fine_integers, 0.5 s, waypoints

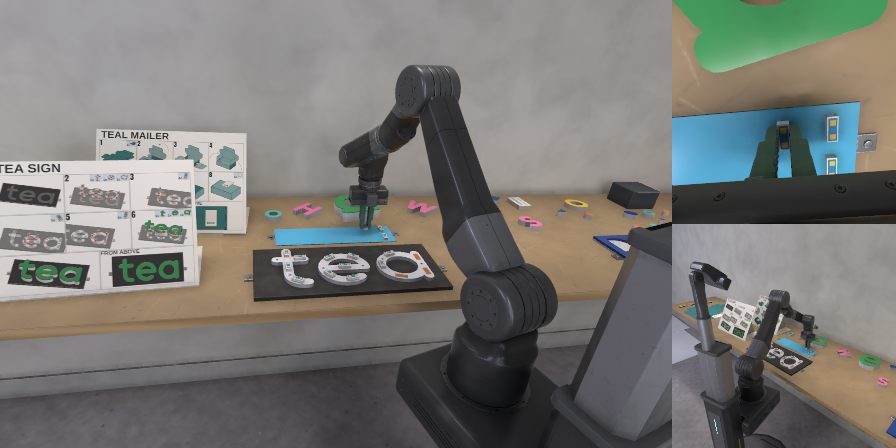R 661 -70 26, 0 0 -100, -26 -96 0, 11. Base. Camera -324 547 586, 80 -42 -44, -43 -90 6
66110,-7000,2572,-31110,4164,53,1063,0,0,0

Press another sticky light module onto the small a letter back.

57849,-5423,6634,-31352,-1468,39,0,2,-9,0
